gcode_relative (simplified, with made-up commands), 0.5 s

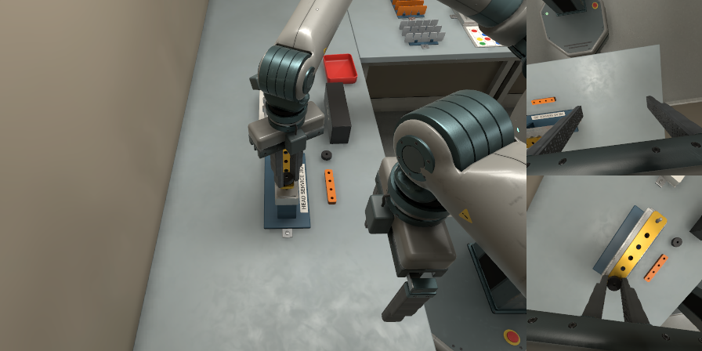R 635 36 145, 0 0 -100, -90 -44 0, 26. L 504 274 247, 0 0 -100, 0 100 0, 128. Base. Camera 647 477 729, 5 -61 -79, -100 -1 -5

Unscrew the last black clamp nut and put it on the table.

T1 G91 G1 X0.0 Y0.0 Z0.0 A0.2 B-0.1 C64.4 S0.0
